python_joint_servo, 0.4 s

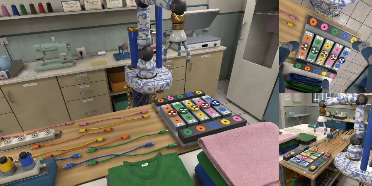R joints -25 -6 -11 109 1 76 -70, 377 82 327, 0 3 -100, 11 99 3, 119, tips 0 -68 147, 58 34 147, -59 34 147. Torso joints 583. Base. Camera 1186 -354 612, -85 21 -48, 28 96 -7
arm.servo_j([-0.432, -0.097, -0.187, 1.911, 0.011, 1.323, -1.219])
arm.gripper.move(0.119)
arm.move_thumb(0.000, -0.068, 0.147)
arm.move_index(0.058, 0.034, 0.147)
arm.move_middle(-0.059, 0.034, 0.147)
torso.move(0.583)
base.move(0.000, 0.000, 0.000)

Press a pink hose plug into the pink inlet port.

arm.servo_j([-0.372, -0.116, -0.244, 2.047, 0.031, 1.197, -1.190])
arm.gripper.move(0.091)
arm.move_thumb(0.000, -0.057, 0.147)
arm.move_index(0.044, 0.025, 0.147)
arm.move_middle(-0.044, 0.025, 0.147)
